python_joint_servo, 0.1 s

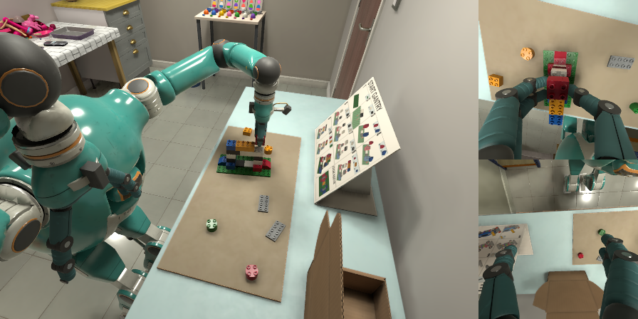R joints 13 131 64 111 -38 106 152, 311 -231 1117, 0 0 -100, 0 100 0, 126, tips 0 -75 146, 12 74 147, -12 74 147. L joints 114 85 -65 111 -75 101 -27, 470 277 940, -1 4 -100, 15 -99 -5, 26, tips 0 21 145, 12 -22 146, -12 -22 146. Torso joints 352. Base. Camera 562 -395 1454, -17 72 -67, 97 25 2
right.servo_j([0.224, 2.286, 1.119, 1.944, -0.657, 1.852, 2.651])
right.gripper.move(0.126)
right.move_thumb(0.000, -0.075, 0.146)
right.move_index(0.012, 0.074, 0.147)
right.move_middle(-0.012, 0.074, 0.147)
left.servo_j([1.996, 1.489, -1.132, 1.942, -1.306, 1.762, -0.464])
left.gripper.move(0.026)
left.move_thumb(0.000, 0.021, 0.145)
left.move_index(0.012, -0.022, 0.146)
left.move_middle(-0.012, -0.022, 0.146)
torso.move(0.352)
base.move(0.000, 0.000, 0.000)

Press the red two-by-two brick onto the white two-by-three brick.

left.servo_j([1.991, 1.491, -1.132, 1.946, -1.309, 1.755, -0.465])
left.gripper.move(0.011)
left.move_thumb(0.000, -0.002, 0.135)
left.move_index(0.012, -0.003, 0.140)
left.move_middle(-0.012, -0.003, 0.139)
